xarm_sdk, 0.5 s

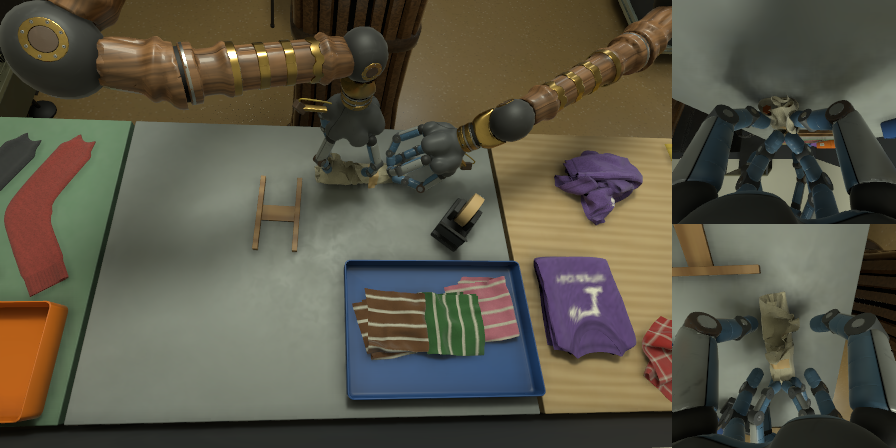R 353 -33 85, 0 1 -100, -66 75 0, 104, tips 0 -62 179, 62 0 179, 0 62 179, -62 0 179. L 365 83 39, -1 -71 -71, 71 49 -50, 19, tips 0 26 174, 30 -10 175, 0 -13 168, -15 0 168. Base. Camera 824 -112 800, -37 7 -93, 1 100 7
right.set_servo_cartesian([353.2, -32.6, 84.8, 179.7, 0.6, -138.7])
right.set_gripper_position(452)
right.move_thumb(0.0, -61.8, 179.1)
right.move_index(61.8, -0.2, 178.7)
right.move_middle(-0.4, 61.7, 179.0)
right.move_ring(-62.1, -0.1, 178.9)
left.set_servo_cartesian([365.1, 83.0, 38.8, -144.9, 30.1, 144.0])
left.set_gripper_position(83)
left.move_thumb(0.0, 25.8, 174.0)
left.move_index(30.0, -10.2, 174.6)
left.move_middle(-0.2, -12.9, 167.7)
left.move_ring(-15.1, 0.2, 168.4)
base.move(0.0, 0.0, 0.0)

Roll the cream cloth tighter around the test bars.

right.set_gripper_position(453)
right.move_thumb(0.0, -62.0, 179.2)
right.move_index(61.2, -0.2, 178.9)
right.move_middle(0.1, 61.9, 178.9)
right.move_ring(-61.8, -0.1, 178.9)
left.set_servo_cartesian([365.2, 86.0, 33.6, -144.8, 30.1, 144.1])
left.set_gripper_position(69)
left.move_thumb(0.0, 20.6, 174.6)
left.move_index(20.2, -0.3, 173.6)
left.move_middle(0.2, -16.3, 173.5)
left.move_ring(-18.9, -0.2, 173.8)
base.move(0.1, 0.2, 0.0)
